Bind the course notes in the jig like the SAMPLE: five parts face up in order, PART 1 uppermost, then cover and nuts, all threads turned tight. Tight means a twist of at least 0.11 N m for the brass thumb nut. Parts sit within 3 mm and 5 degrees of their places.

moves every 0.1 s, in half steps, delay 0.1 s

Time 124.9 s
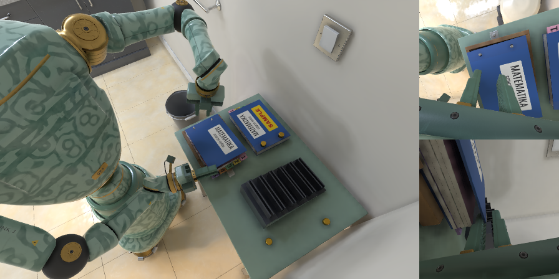C558 R492671324596498528496400508012e408634258 L480651370479597509598521499027e468600433

R471432514e506478471
R460450544500500500500
R463470551
R471484546
R482494529
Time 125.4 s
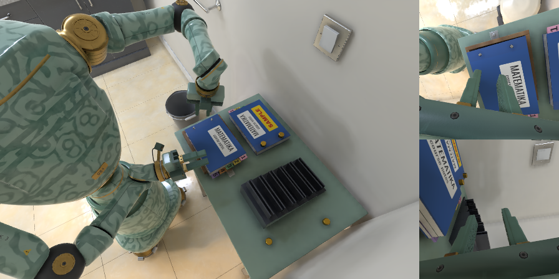C558 R484658332596498528496400508040e409630253 L480651370479597509598521499027e468600433

R491498512
hold
hold
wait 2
B504500498
B509499495
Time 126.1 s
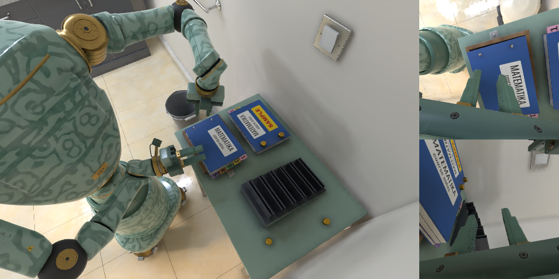C558 R482657334596498528495400508040e409632256 L480651370479597509598521499027e468600433

B513498493
R502502499 B516497490
B519496488
B523495487
B526495486
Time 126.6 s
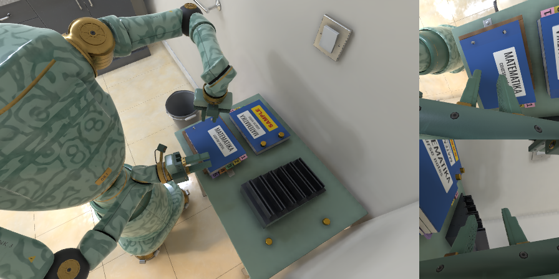C558 R488657326597498525496400508040e412632250 L487651362480597509598521496027e476600425

B527495484
B528495483
B529495483
B528495483
B527495483
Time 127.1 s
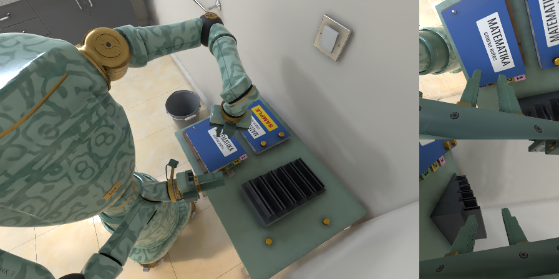C558 R498657309598498519496400508040e418632237 L500651344480597511597521490027e493600409

B526495484
B525495486
B522496488
B518497489
B515498491
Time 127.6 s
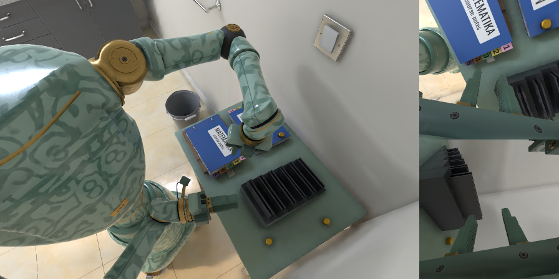C558 R507658292599498513497400508040e423632226 L511651327481597512597521485027e507600392

B511498494
B507499496
hold
hold
L500498500
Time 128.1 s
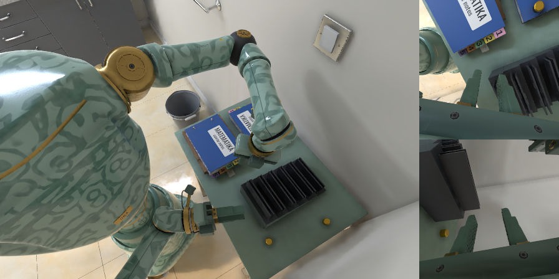C558 R511658286599498511497400508040e425632221 L515651321481597512596521483027e513600386

L508498493499494498500
L522498485499486498500
L542500473495474496500
L561502462492464493500
L579506452492460491500
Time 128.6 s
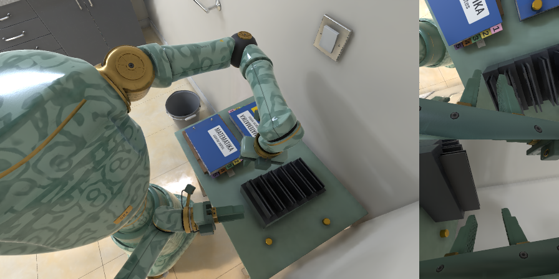C558 R510657286599498511497400509040e425632221 L519651318481598509598519493027e514601384

L590512444494458490512
L593520442493456488500
L594526443492456486500
L597536444494456485500
L597544444494456485500
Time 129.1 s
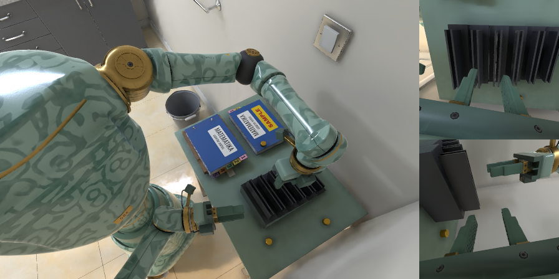C558 R510658286599498511497400509040e425632221 L543656304489599497595511530039e518606371

L597552444496460486500
L594556446498466485500
L581556453498478485500
L566550462497488488500
L546534476498494489500
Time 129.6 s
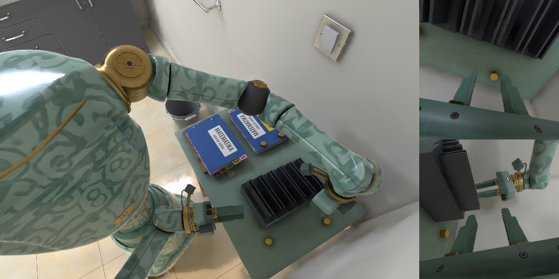C558 R510658286599498511497400509040e425632221 L568670290501600493581503559039e519613348

L527518487
L512508493
hold
hold
L498498501
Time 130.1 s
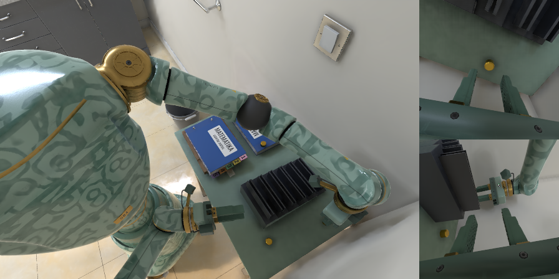C558 R510657286599498511497400509040e425632221 L575675286506600492579500561039e519614339

hold
hold
L500504500
L500512500
L500524500
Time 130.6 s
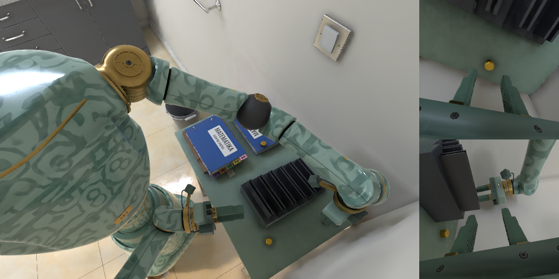C558 R510657286599498511497400509040e425632221 L575676286506600492579500561039e519614340

L501534497
L501538497
L500538500
L500532500
L500522500
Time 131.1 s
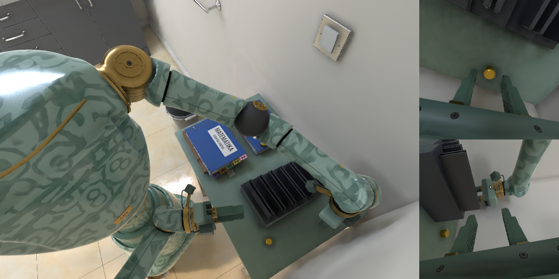C558 R510658286599498511497400509040e425632221 L575685285506600492579500561039e517617336

L500510500
L500502500
hold
L500498500500500500462
L500496500
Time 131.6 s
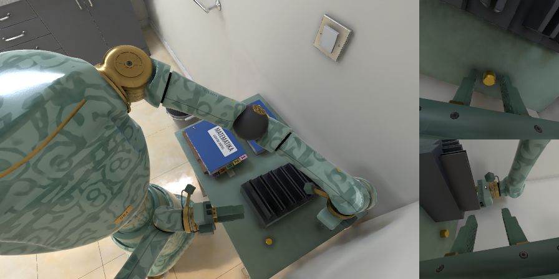C558 R510657286599498511497400509040e425632221 L575688285506600492579500561039e516618334

L500492500
L498472501
L496450505
L491436517
L484432528500496500500
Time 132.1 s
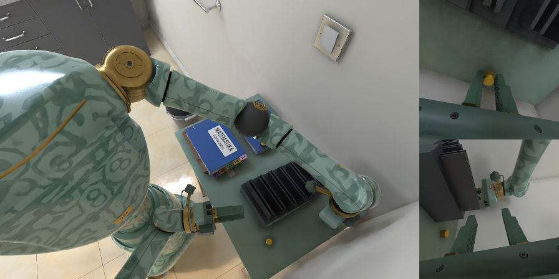C558 R510658286599498511497400509040e425632221 L575682286506600492579500561019e517616337

L476438542500480500500
L468450553498458501500
L463460563499434503500
L461466569499414503500
L459476570501404502500
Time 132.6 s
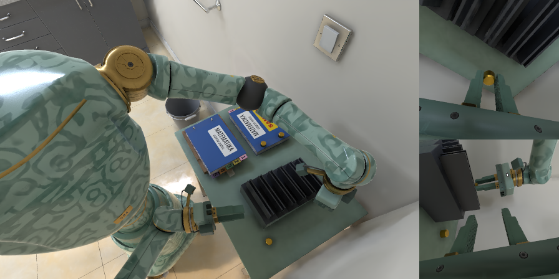C558 R510658286599498511497400509040e425632221 L568667297509599494558500582019e519613358

L459484570501400502500
L459494570498398501500
L459502570498398501500
L461512569501400502500
L463516563501402502500
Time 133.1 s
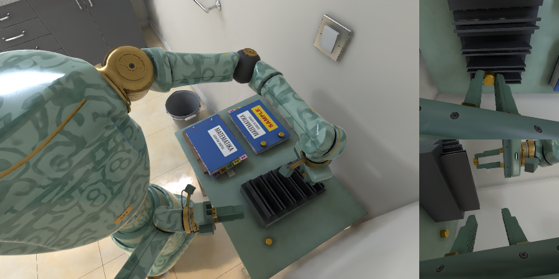C558 R510657286599498511497400509040e425632221 L558664316511599503470500595019e515607377

L470518552498412501500
L478516538498430501500
L485510522500456500500
L492506509501480502500
L497502502501494502500
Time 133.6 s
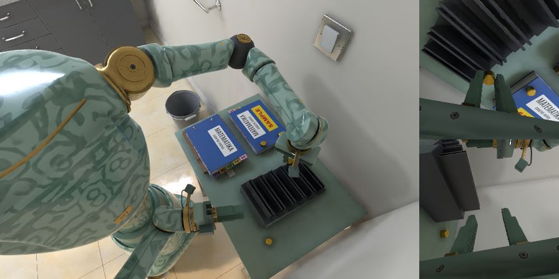C558 R510657287599498511497400509040e425632221 L551668328506599509415500553019e512603386

L500498500500498500500
L500498500
hold
hold
B496497508
B490490522
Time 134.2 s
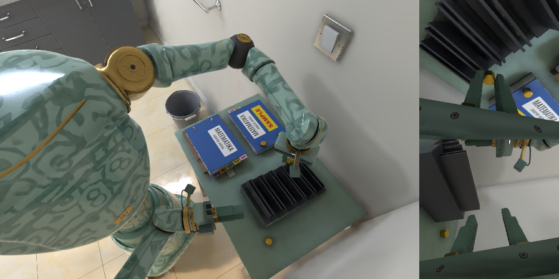C558 R510657286599498511497400509040e425632221 L550668329505599509413500550019e512603386

B482483538
L494494501 B476478551
B471474561
B468470568
B467469571
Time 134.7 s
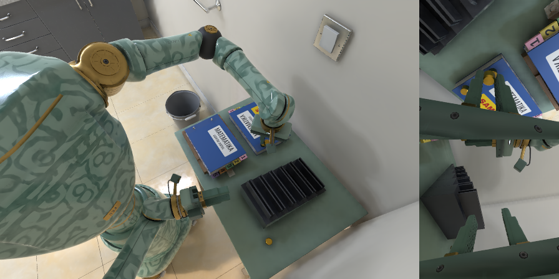C558 R499657303597498526496400508040e424632225 L532668350503599509407500536019e485603401

B468470569
B470472563
B474476555
B480482543
B487488528
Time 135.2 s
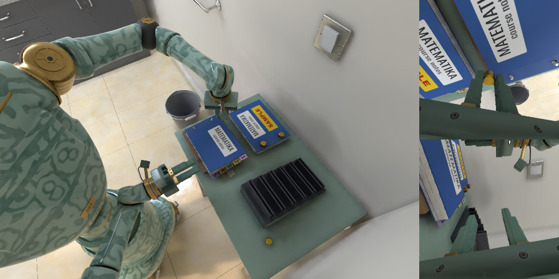C558 R474657325587498549494400507040e421632231 L495668379501600510401500512019e437603417

B494495513
hold
hold
hold
hold
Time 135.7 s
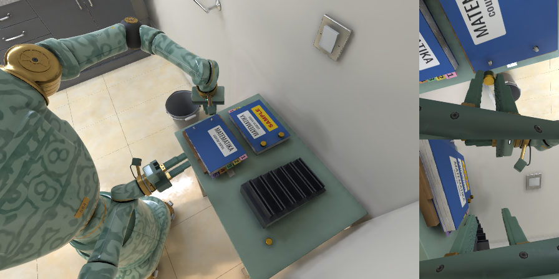C558 R469658328585498553494400506040e421632232 L487668384500599510400500507019e427603419

L499504494
L498514489
L499516487
L498514489
L499512494
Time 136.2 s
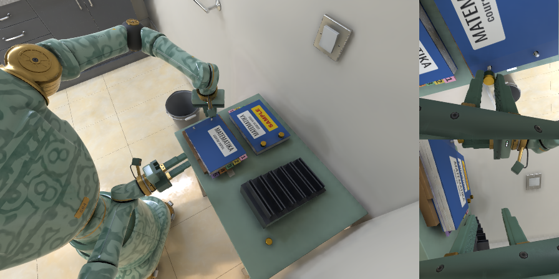C558 R469658328585498553493400506040e421632232 L487671382500599510400500507019e428604418

L498512497
L499512498
L500512500
L498508501
hold
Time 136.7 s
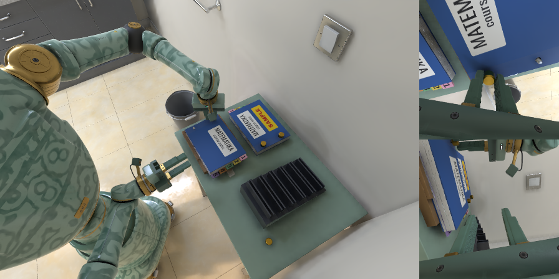C558 R469657328585498553493400506040e421632232 L487674381500599510400499507019e428606417

hold
L498502501500548500500
L498502501500596500500
L498502501500614500500
L498502501501614502500
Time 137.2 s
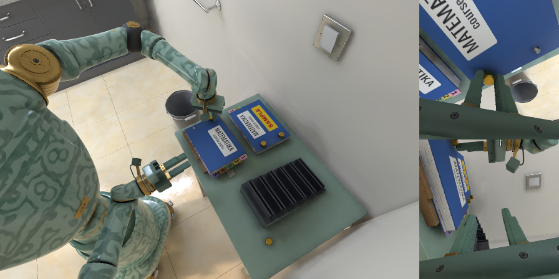C558 R469657328585498553493400506040e421632232 L486674381504599509409500541019e427605418

L500502500501614502500
L500502500501616502500
L500502500503616501500
L500502500502616499500
L502502499500616500500
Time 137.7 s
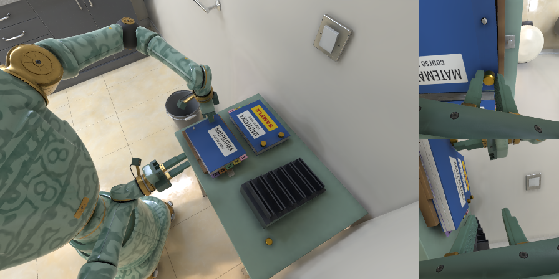C558 R469657328584498553493400506040e421632232 L486674381510599501492500600019e423604421

L502502499501616502500
L502502499501616502500
L501502497500616500500
L501502497500616500500
L501502497500614500500
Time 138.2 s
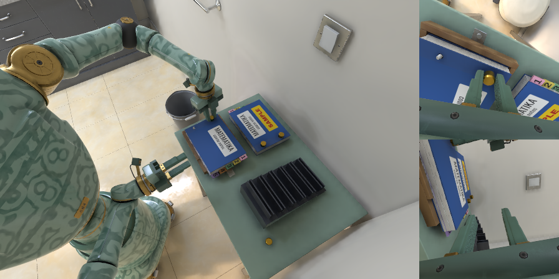C558 R469657328585498553493400506040e421632232 L486674382505600492584500555019e422604421

L501502497499614498500
L500502496500616500500
L500502496500616500500
L500502496500616500500
L500502496498616501500
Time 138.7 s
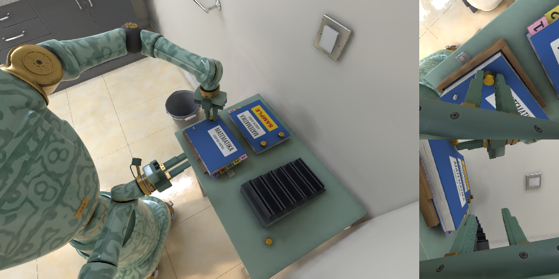C558 R469658328585498553493400506040e421632232 L487674382495600492588500453019e425607418

L500502496498616501500
L498502497500616500500
L498502497500616500500
L498502497498616501500
L498502497498616501500
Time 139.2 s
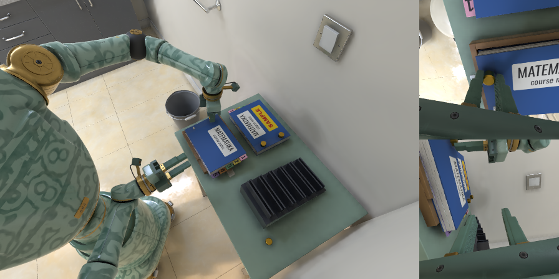C558 R469657328585498553493400506040e420632232 L487674381490600500500500400019e428611415

L496502498500616500500
L496502498500608500500
L497502499499568503500
L497502499499526503500
hold
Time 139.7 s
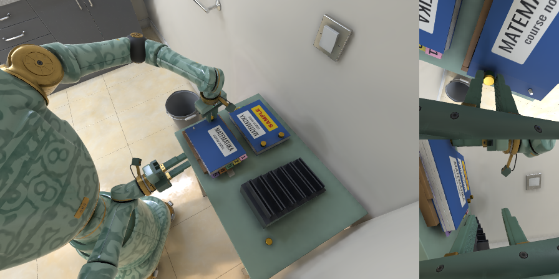C558 R469657328585498553493400506040e420632232 L487675381494600508420500440019e428613414

hold
L497502499500500500510
L497502499500500500508
hold
hold
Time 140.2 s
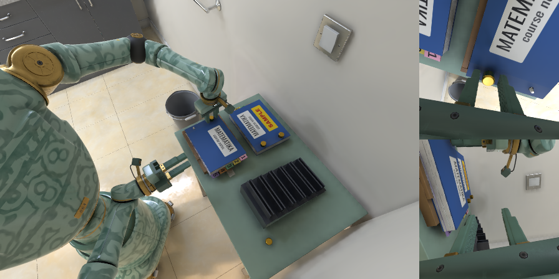C558 R469658328585498553493400506040e421632232 L487675381494599508419500441028e428613414

L500498500500492500500
L500498500500454500500
L500498500499412498500
L500498500498392497500
L500498500498388497500
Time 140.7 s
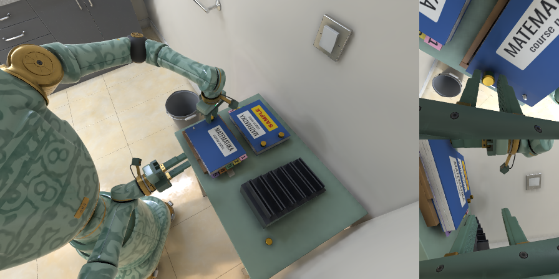C558 R469657328585498553493400506040e421632232 L487675381492600505443500418027e428612414

L500498500499388498500
L500500500499388498500
L500500500501386497500
L498500501501388497500
L498498501501388497500
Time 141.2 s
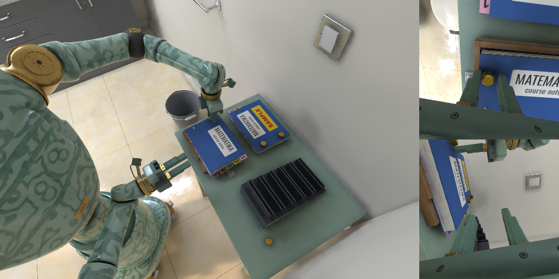C558 R469657328585498553493400506040e421632232 L487675381493600496544500410027e427610416

L500498500502388499500
L498498501502388499500
L497500499502388499500
L497500499502388499500
L500498500502388499500
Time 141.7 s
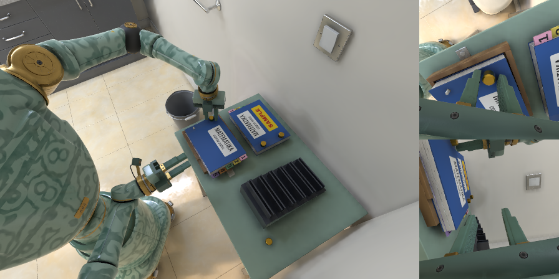C558 R469657328585498553493400506040e421632232 L487675381500600495600500494027e424606419

L500498500501388502500
L500500500501388502500
L497500499501388502500
L497500499500388500500
L499498498500386500500
